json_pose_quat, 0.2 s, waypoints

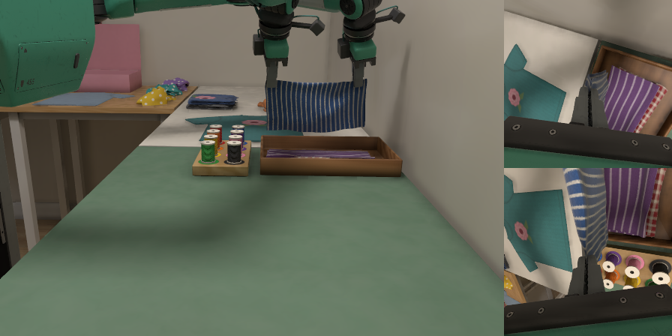R 529 251 193, -10 45 -89, 25 -85 -46, 2. L 729 312 192, 6 49 -87, 26 -85 -46, 3. Base. Camera 664 -848 321, -15 94 -29, 99 16 1
{"right": {"position": [0.529, 0.251, 0.193], "rotation": [0.238, -0.962, -0.134, 0.019], "gripper": 0.002}, "left": {"position": [0.729, 0.312, 0.192], "rotation": [0.249, -0.959, -0.121, -0.062], "gripper": 0.003}, "base": [0.000, 0.000, 0.000]}

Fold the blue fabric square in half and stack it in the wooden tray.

{"right": {"position": [0.526, 0.282, 0.187], "rotation": [0.255, -0.963, -0.087, 0.008], "gripper": 0.000}, "left": {"position": [0.732, 0.323, 0.187], "rotation": [0.257, -0.961, -0.069, -0.074], "gripper": 0.002}, "base": [0.000, -0.001, 0.000]}
